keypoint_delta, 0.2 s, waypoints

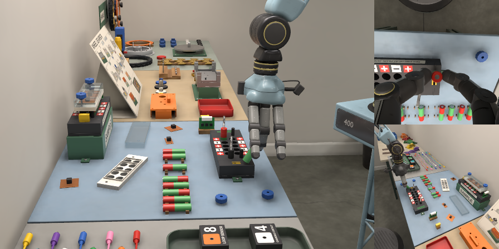R 185 457 1109, -5 100 -6, 4 -5 -100, 15, tips 0 -20 176, 30 120 162, 0 18 178, -30 120 161. Camera 558, 0 35 94, 100 0 0

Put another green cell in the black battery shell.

R495483499487498486485500515t500501500i500500500m500497499r500501500
